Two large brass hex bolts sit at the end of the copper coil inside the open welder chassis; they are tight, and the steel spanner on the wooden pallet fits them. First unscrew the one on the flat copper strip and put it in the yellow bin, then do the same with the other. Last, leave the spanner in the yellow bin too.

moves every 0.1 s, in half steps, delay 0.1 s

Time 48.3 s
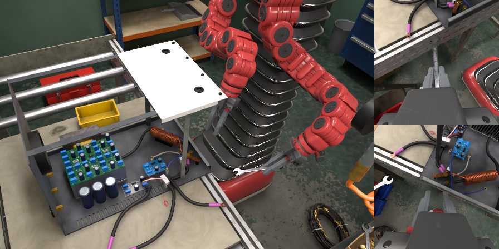C545 R529691431471590468425499566024e535646496 L573705402441581497494500600009e621654453

R501546502e500548500 L501546502e499548498
R501546502e500548500 L501546502e499550498
R501544502e500548500 L501544502e499550498
R501542502e499548498 L501542502e499548498
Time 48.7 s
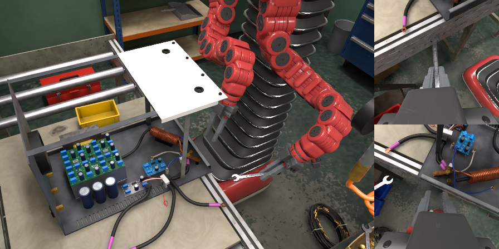C545 R529701431471590468425499566024e535657496 L573715402441581497494500600009e621665453

R501534502e499544498 L501534502e503544497
R501524502e501532498 L501524502e503532497
Re499516498 Le501518498
hold
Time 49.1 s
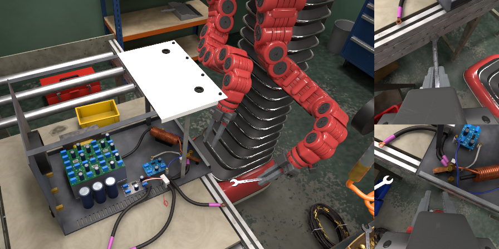C545 R529707431471590468425499566024e535662496 L573721402441581497494500600009e621670453

hold
R498498501498502501500
R481498492499508502500
R460498484497518503500
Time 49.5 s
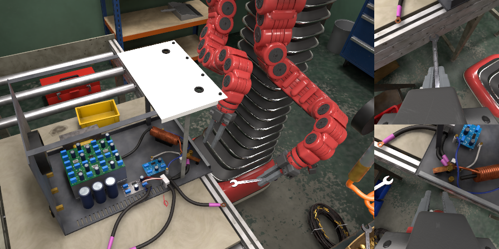C545 R529707430470590468425499566024e535663496 L573721402441581497494500600009e621671453

R439498475495526505500
R428500471493532506500
R430500471494530508500
R440498477493526506500
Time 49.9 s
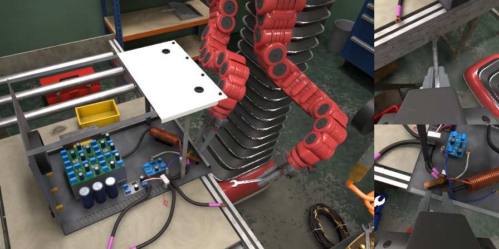C545 R518707425463588471437499577024e534661492 L573721402441581497494500600009e621671453

R463496487495516505500
R482498496497508503500
L501496504
hold
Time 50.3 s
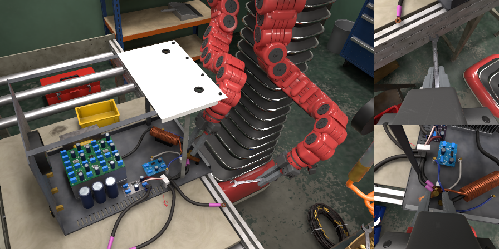C545 R512707423458587473445499583024e535659489 L573721402441581497494500600009e621671453

hold
hold
R496502499500512500497
R493506498498522501500
R491510496498530499500
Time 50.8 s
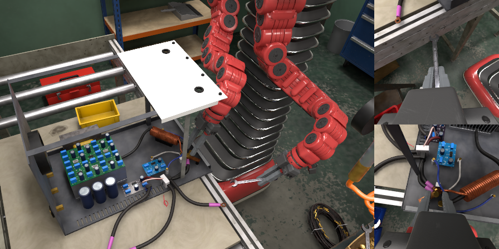C545 R511708422457587475448499585022e535659488 L573721402441581497494500600009e621671453

R491512498498532499500
R494514500498524499500
R499516502500514500500
hold
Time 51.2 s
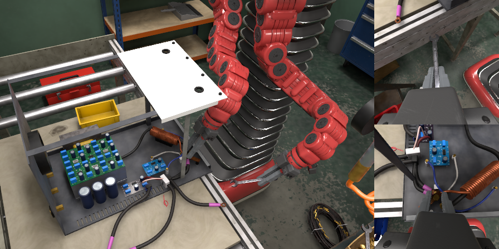C545 R510711421454587481463500593021e540657484 L573721402441581497494500600009e621671453

hold
R501498502
R501498502498500501479
hold
hold
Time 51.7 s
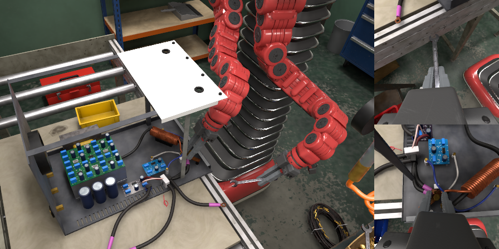C545 R510712421453587482464500593021e541657483 L573721402441581497494500600009e621671453

hold
R501498502
hold
R501498502500498500500
R501498502500484500500
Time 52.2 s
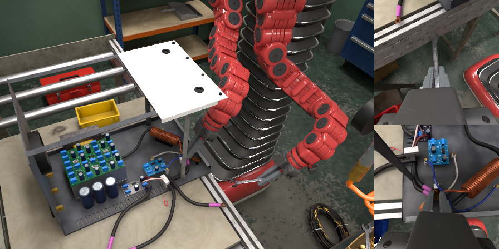C545 R510712421453586482464500593012e541657483 L573721402441581497494500600009e621671453

R500498500500470500500
R500498500500460500500
R500498500500456500500
R500500500501454502500
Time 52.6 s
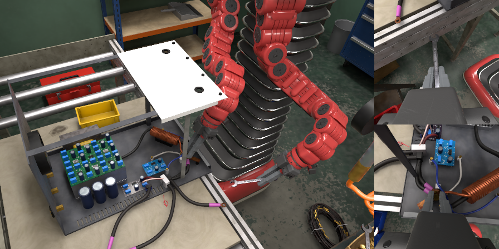C545 R510712421458587474448500585012e536660487 L573721402441581497494500600009e621671453

R500500500501454502500
R502500499501454502500
R502500499500454500500e450508530
R502500499500454500500
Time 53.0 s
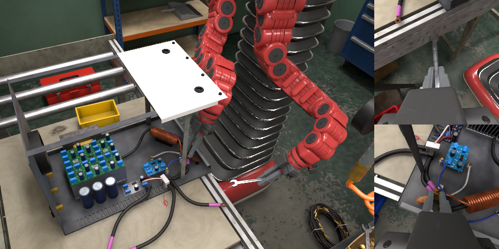C545 R510711421466587463427500568012e528664493 L573721402441581497494500600009e621671453

R502500501500454500500
R501500502501454502500
R501500502501454502500
R501500502501456502500
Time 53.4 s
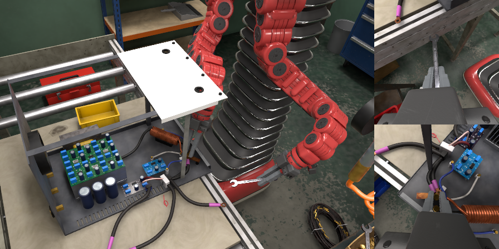C545 R511711421478586455410500545012e519665499 L573721402441581497494500600009e621671453

R501500502500456500500
R501500502501454502500
R501500502501454502500
R501500502501454502500
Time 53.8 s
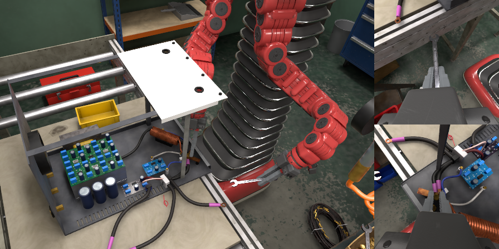C545 R511711421491586451402500518012e512665502 L573721402441581497494500600009e621671453

R501500504500454500500
R501500504501454502500
R501500504501456502500
R501500504501456502500
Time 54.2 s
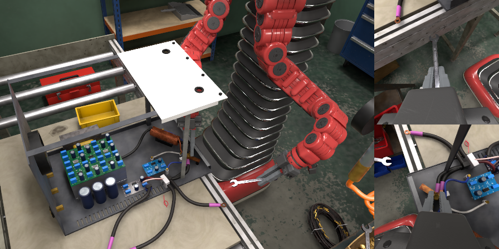C545 R511711420505586450400500490012e506665503 L573721402441581497494500600009e621671453

R501500504501456502500
R499500504501454502500
R499500504501456502500
R499500504500470500500
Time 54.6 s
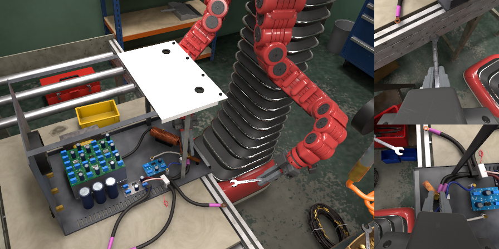C545 R512711420519586453407501463012e502663501 L573721402441581497494500600009e621671453

hold
hold
hold
hold
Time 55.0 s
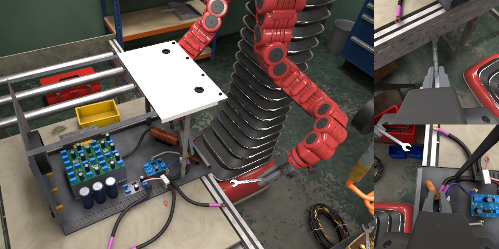C545 R512711421524586455411501454012e500662500 L573721402441581497494500600009e621671453

hold
hold
R499500502501500502510
R499500502501500502509
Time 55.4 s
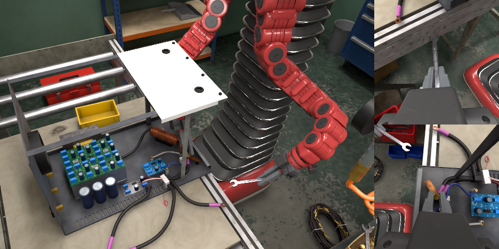C545 R512711421524586455411501454012e500662500 L573721402441581497494500600009e621671453

hold
hold
hold
R501498502
hold
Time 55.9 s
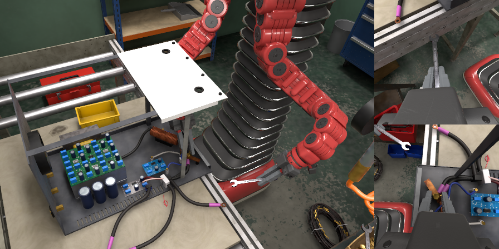C545 R512712421523587456411500454021e501662500 L573721402441581497494500600009e621671453

Re506508498
R501498502498504501500
R501496502498516501500
R501496502500530500500
R498496501500540500500
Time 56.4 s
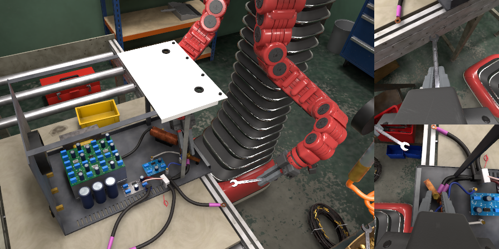C545 R511712421521586455410500457021e502664500 L573721402441581497494500600009e621671453

R500498500500544500500
R499498502500546500500
R499500502500546500500
R499498502500546500500
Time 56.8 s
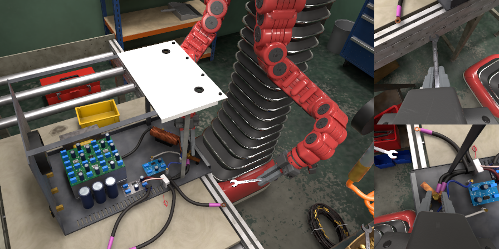C545 R511711421509587451402500482021e506666502 L573721402441581497494500600009e621671453

R498498501498544501500
R499496502498544501500
R499498502500544500500
R499498504500546500500
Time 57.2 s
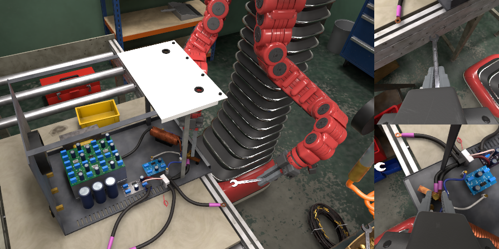C545 R511711421495586450400500509021e512667502 L573721402441581497494500600009e621671453

R499500504500546500500
R497500505500546500500
R499500504500546500500
R499500504500546500500
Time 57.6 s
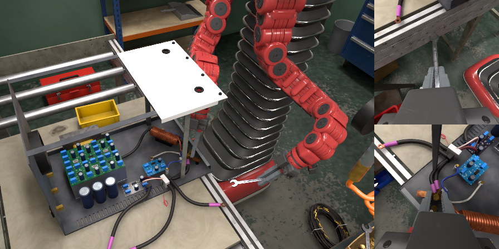C545 R510711421482586453407500537020e519667500 L573721402441581497494500600009e621671453

R502500506500544500500
R503500505501544498500
R505500505501544498500
R503500503500546500500
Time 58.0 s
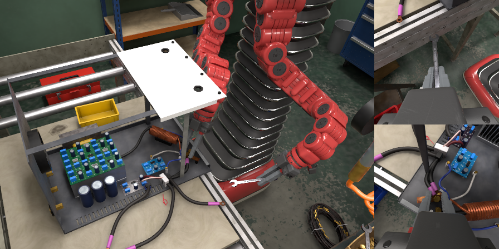C545 R510711421469586460421500561021e526666496 L573721402441581497494500600009e621671453

R502498506500546500500
R503496503500544500500
R503496503499544498500
R503496503499544498500
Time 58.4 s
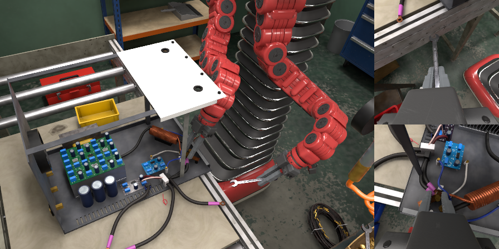C545 R509712421459587471441500581021e534663490 L573721402441581497494500600009e621671453

R505496503498544499500
R505498503498544499500
R505498503500544500500
R505496503499544498500
